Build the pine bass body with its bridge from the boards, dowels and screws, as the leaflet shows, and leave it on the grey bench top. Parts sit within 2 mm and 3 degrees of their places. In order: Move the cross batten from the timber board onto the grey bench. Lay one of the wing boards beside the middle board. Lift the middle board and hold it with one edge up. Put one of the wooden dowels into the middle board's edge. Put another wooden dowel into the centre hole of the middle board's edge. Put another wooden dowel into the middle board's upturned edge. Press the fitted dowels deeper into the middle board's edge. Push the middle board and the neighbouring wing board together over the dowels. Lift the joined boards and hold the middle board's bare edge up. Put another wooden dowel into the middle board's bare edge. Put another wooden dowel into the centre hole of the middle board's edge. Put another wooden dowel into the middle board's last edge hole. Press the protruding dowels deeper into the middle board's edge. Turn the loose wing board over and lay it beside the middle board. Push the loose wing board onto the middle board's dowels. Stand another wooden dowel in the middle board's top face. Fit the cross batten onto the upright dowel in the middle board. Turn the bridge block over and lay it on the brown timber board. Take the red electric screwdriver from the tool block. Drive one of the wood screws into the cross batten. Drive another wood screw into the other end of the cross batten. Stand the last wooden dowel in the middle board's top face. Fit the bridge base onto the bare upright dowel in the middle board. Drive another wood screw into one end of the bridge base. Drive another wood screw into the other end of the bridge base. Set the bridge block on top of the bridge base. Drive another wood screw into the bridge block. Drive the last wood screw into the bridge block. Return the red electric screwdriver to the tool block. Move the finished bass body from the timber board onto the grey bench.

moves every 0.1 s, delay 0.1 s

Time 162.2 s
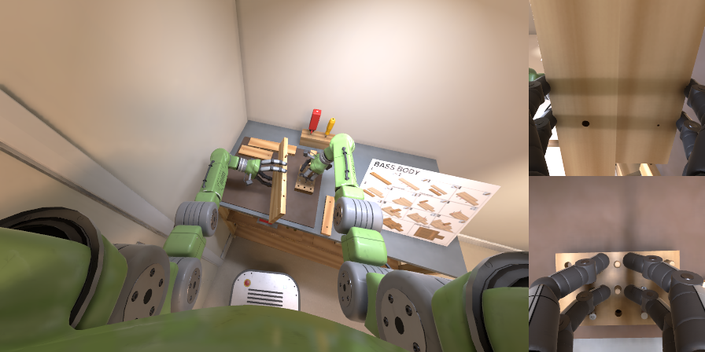C556 R548681374463592511529500596012t518486647i518514646m482515646r482485647e558610291 L513664360594532490468595503120t519569647i518433647m482433646r482568646e451619293

hold
hold
Rt500502500m500499500r500501500
Rt500506500i500496500m500496500r500505500
hold
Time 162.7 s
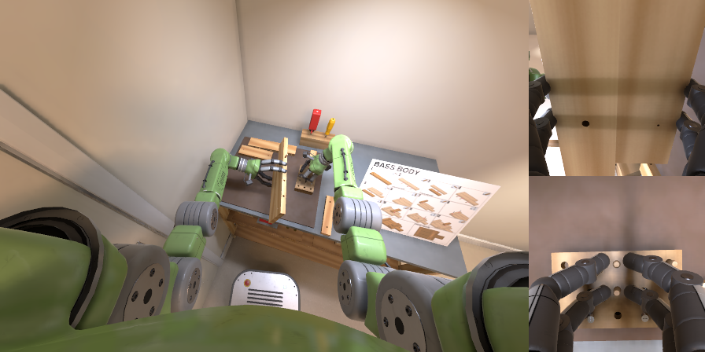C556 R548682374463592511529500596011t518487647i518514646m482515646r482486646e558611292 L513664360594532490468595503120t519569647i518433647m482433646r482568646e452619293

Rt500506500i500496500m500496500
Rt500506500i500496500m500495500r500505500
Ri500496500r500505500 Lt500464503i499553499m499561496r499438496
Ri500496500m500501500r500500499 Li499553499m499561496r499438496
R499499498i500495500m500501499r500500499 Li499553499m499561496r499438496
